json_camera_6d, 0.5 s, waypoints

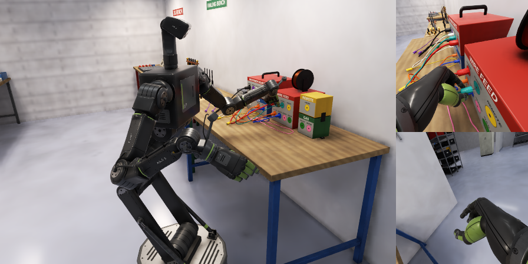R 169 117 926, 67 39 64, 58 26 -77, 19, tips 14 23 124, 15 71 125, 6 44 74, -10 40 66, -22 39 59. L 525 -181 1910, 55 69 47, 36 31 -88, 3, tips 15 -35 125, 15 -61 126, 7 -45 63, -10 -43 55, -22 -42 51. Base. Camera 1457, -5 -94 -34
{"right": {"position": [0.169, 0.117, 0.926], "rotation": [0.466, -0.883, 0.048, 0.582, 0.265, -0.769], "gripper": 0.019, "thumb": [0.014, 0.023, 0.124], "index": [0.015, 0.071, 0.125], "middle": [0.006, 0.044, 0.074], "ring": [-0.010, 0.040, 0.066], "little": [-0.022, 0.039, 0.059]}, "left": {"position": [0.525, -0.181, 1.910], "rotation": [0.755, -0.651, 0.076, 0.360, 0.315, -0.878], "gripper": 0.003, "thumb": [0.015, -0.035, 0.125], "index": [0.015, -0.061, 0.126], "middle": [0.007, -0.045, 0.063], "ring": [-0.010, -0.043, 0.055], "little": [-0.022, -0.042, 0.051]}, "base": [0.000, 0.000, 0.000]}

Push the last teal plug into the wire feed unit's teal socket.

{"right": {"position": [0.169, 0.117, 0.926], "rotation": [0.465, -0.884, 0.048, 0.582, 0.264, -0.769], "gripper": 0.019, "thumb": [0.015, 0.023, 0.124], "index": [0.015, 0.071, 0.125], "middle": [0.007, 0.043, 0.074], "ring": [-0.010, 0.040, 0.066], "little": [-0.022, 0.039, 0.059]}, "left": {"position": [0.525, -0.183, 1.910], "rotation": [0.738, -0.670, 0.077, 0.372, 0.309, -0.875], "gripper": 0.000, "thumb": [0.017, -0.053, 0.119], "index": [0.018, -0.043, 0.120], "middle": [0.007, -0.045, 0.063], "ring": [-0.010, -0.044, 0.055], "little": [-0.021, -0.041, 0.051]}, "base": [0.000, 0.000, 0.000]}
